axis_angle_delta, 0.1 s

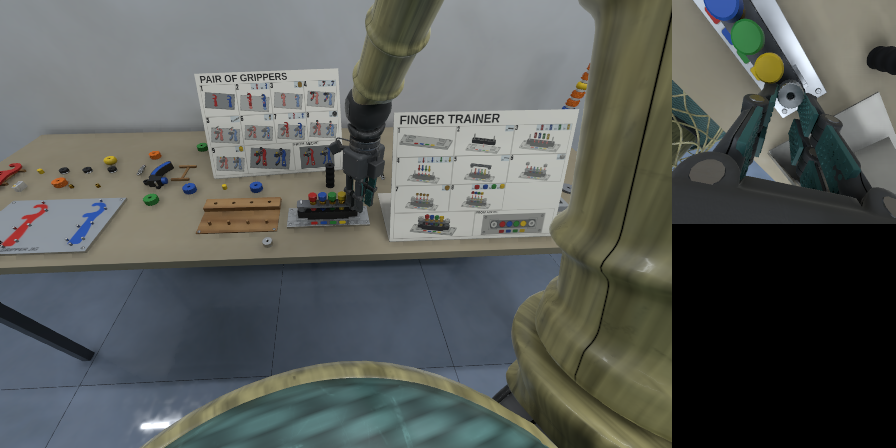R 595 -229 77, 0 0 -100, 42 -91 0, 24. Base. Head -17 46. Camera 127 -23 511, 67 -21 -72, -29 -96 0

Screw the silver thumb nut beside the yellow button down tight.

position: 0.4 -0.6 0.0; rotation: -0.01 0.00 1.00 20.0; gripper: 3.9
base: 0.0 0.0 0.0
